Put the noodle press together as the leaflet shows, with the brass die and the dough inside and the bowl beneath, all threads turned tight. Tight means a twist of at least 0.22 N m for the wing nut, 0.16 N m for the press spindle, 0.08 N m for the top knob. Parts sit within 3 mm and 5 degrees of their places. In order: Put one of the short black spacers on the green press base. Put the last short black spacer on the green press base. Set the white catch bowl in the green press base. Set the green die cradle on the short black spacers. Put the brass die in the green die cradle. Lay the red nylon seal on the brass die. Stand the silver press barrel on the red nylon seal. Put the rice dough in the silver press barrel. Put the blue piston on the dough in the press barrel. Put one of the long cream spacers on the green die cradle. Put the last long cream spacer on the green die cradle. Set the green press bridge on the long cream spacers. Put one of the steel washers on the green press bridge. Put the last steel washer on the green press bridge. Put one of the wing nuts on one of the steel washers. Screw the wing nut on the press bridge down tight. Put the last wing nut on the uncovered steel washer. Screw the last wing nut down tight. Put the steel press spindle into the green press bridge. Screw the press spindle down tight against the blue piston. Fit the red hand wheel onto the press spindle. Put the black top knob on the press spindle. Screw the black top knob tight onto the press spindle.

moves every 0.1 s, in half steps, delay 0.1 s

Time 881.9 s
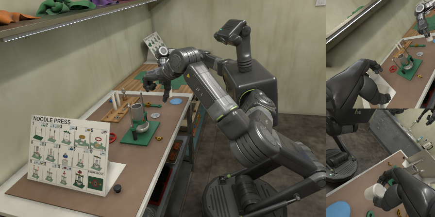C529 R491642574500600500506500400036t515520624i524571625m506571625r490541558l479540553e555615627 L485589438479596521569530434066t515494624i524413625m507412625r490459566l479461560e551599365

R459448411500518502500e441474470
R461448408500518500500e441472466
R461450408498516500500
R461452408500516502500
R461452410500518502500
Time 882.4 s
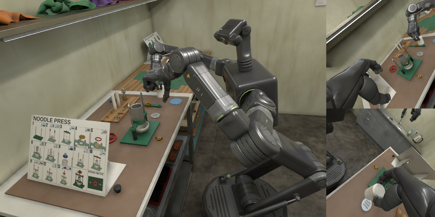C529 R480630550500600500490500400036t515520624i524571625m506571625r490541558l479540553e539609618 L485590438479596521569530434066t515494624i524413625m507412625r490459566l479461560e551598365

R463452410500518502500
R461452410498518502500e445460441
R457456411498516500500e447460435
R446462417500514502500e448466428
R435472422500512502500e444472417
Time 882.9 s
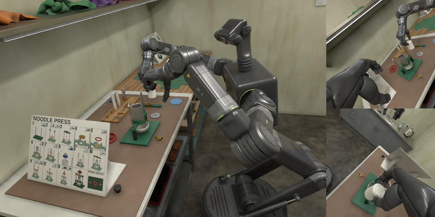C529 R469618527500600500475500403035t515520624i524570625m506571625r490541558l479540553e524600603 L486590438479596521569530434066t515494624i524413625m507412625r490459566l479461560e551598365

R422480432e447478410
R422492444e454484412
R439512464t501506499
R461522481
R483516496
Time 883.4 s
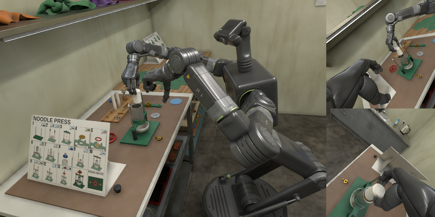C529 R451617512500600500471501404035t515521624i524570625m506571625r490541558l479540553e512596582 L485590438479596521569530434066t515494624i524413625m507412625r490459566l479461560e551599365

hold
R502496502
hold
hold
hold
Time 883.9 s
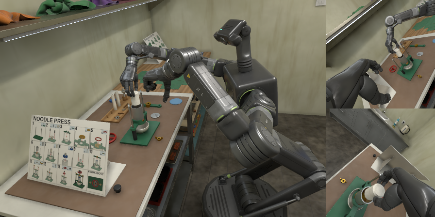C529 R450619511499600500471500404035t515521624i524570625m506571625r490541558l479540553e511597580 L486590438479595521569530434066t515494624i524413625m507412625r490459566l479461560e551598365

R503498504
R505498505
R505496505
hold
hold
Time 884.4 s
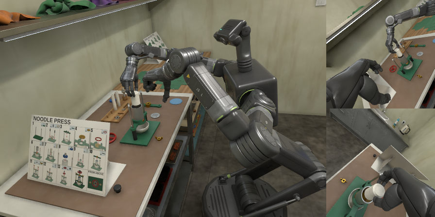C529 R450619512499600500471500404035t515521624i524570625m506571625r490541558l479540553e511597581 L485590438479595521569530434066t515494624i524413625m507412625r490459566l479461560e551598365

hold
R502498502
R502502502
R502508502
R502510502
R502510502
R502508502
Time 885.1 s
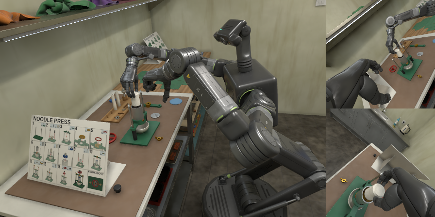C529 R450621511499600500471500404035t515521624i524570625m506571625r490541558l479540553e511598581 L485590438479595521569530434066t515494624i524413625m507412625r490459566l479461560e551598365

R503508504
R503508504
hold
hold
hold
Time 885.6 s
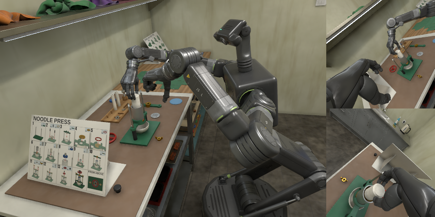C529 R450623512499600500471500404035t515521624i524570625m506571625r490541558l479540553e511600582 L485590438479595521569530434066t515494624i524413625m507412625r490459566l479461560e551598365

R504510501
R502526502
R502540502
R502542502
R502536502
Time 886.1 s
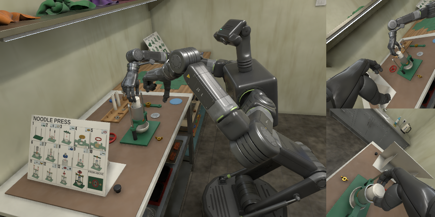C529 R450628512499600500471500404035t515521624i524570625m506571625r490541558l479540553e511602583 L485590438479595521569530434066t515494624i524413625m507412625r490459566l479461560e551598365

R502526502t501504500
R502512502t500501500i500499500m500499500
Rt500499500i500501500m500501500
Rt500499500i500502500m500502500
Rt500498500i500502500m500502500
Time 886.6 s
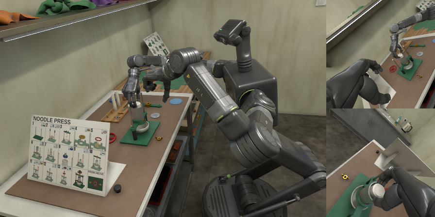C529 R450635512499600500471500404037t515519624i524571625m506571625r490541558l479540553e511606584 L485590438479595521569530434066t515494624i524413625m507412625r490459566l479461560e551598365

Rt500496500i500505500m500506500r500500502l500500501
Rt500492500i500509500m500510500r500499504l500499504
Rt500494500i500509500r500499504
Rr500499505l500499504
Rr500499503
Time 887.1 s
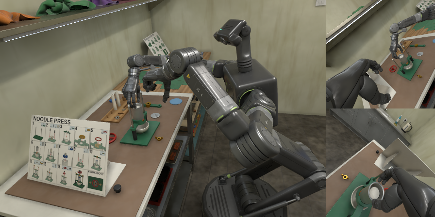C529 R450635512499600500471500404053t515513624i524580625m506581625r490541562l478540556e511606584 L485590438479595521569530434066t515494624i524413625m507412625r490459566l479461560e551598365

hold
Rr500500501l501500501
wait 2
R495480509500504500500l500500501e502486498
R485466522500508500500t500503500i500497500m500497500e501476496
R466466549500520500500t500509500i500491500m500492500e505480503
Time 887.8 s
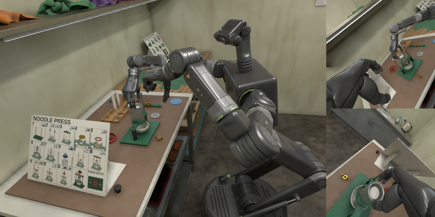C529 R449634512499600500471500404056t515512624i524582625m506582625r491540565l479539559e511605584 L485590438479595521569530434066t515494624i524413625m507412625r490459566l479461560e551599365

R452480577500530500500t500502500i499499500m500499500e508488513
R455492599500536500500t500506499i499498500m500498499r499500499l500500498e516494530
R470494607500538500500t500502500i500497500m500496500r500500501l500500499e526496545
R491500610500538500500t500503500m500496500r500500501l500500501e539502561
R507502610500536502500t500503500i500496500m500496500l500500501e544504569
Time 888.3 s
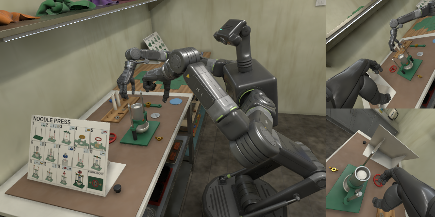C529 R439629532500600500447500415043t515519624i523577625m506577625r490540565l479539559e515602590 L485590438479595521569530434066t515494624i524413625m507412625r490459566l479461560e551598365

R517504611500536502500t500501500i499500500m500499500e550508572
R525504608500538500500t500505500i500498500m500498500r500501498l500500498e556506569
R529504607500538500500t500499500i500501500m500501500r499500500l501500500e559504565
R533504607500536500500t500503500i500498500m500498500r500500499l501500500e563504560
R533506609500536500500t499500500r500500501l500500501e562506554
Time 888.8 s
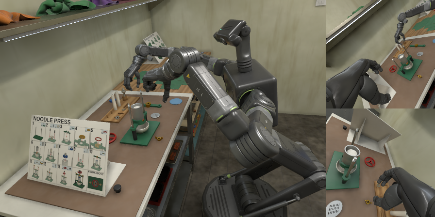C529 R443630560499600500422500438036t516522624i524573625m506573625r490540565l479539559e528603608 L485589438479595521569530434066t515494624i524413625m507412625r490459566l479461560e551599365

R528508603500536500500t500503500i500499500m500499500
R518506590500532500500t500506499i500498500m500498500r500501498l500500498
R510504571502524498500t500501500i501500500m500499500r499500500l501500500
R505500540502514498500t500498500r500500501l500500501
R502498514m500501500l500500501
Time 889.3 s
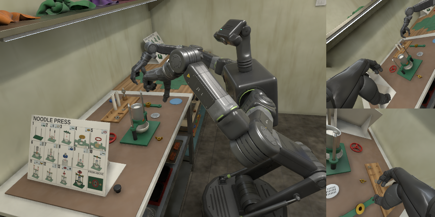C529 R449632584500600500407500462030t515526624i524571625m506571625r490541565l479539558e541605619 L486589438479595521569530434066t515494624i524413625m507412625r490459566l479461560e551599365

hold
Ri499500500
hold
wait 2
R502496498
R501496496
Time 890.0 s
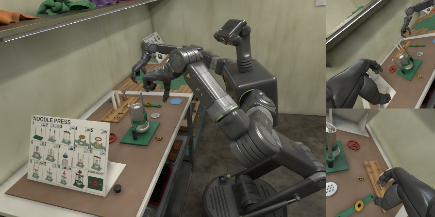C529 R449633586500600500406500465034t515523624i523572625m506572625r490540566l479539560e542605619 L485590438479596521569530434066t515494624i524413625m507412625r490459566l479461560e551599365

hold
hold
hold
B499497503
B498489513
